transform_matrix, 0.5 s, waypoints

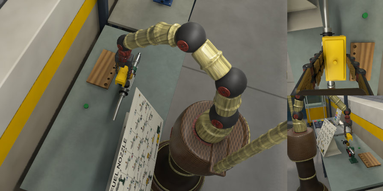R 561 -241 290, 1 1 -100, 100 -7 1, 55. Base. Camera 376 526 1556, 2 -46 -89, -97 -23 9
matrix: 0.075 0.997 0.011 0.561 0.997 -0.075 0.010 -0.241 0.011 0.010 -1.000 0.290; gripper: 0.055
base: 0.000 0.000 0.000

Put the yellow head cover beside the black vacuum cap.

matrix: 0.073 0.997 0.003 0.532 0.997 -0.073 -0.004 -0.261 -0.003 0.003 -1.000 0.276; gripper: 0.052
base: 0.000 0.000 0.001
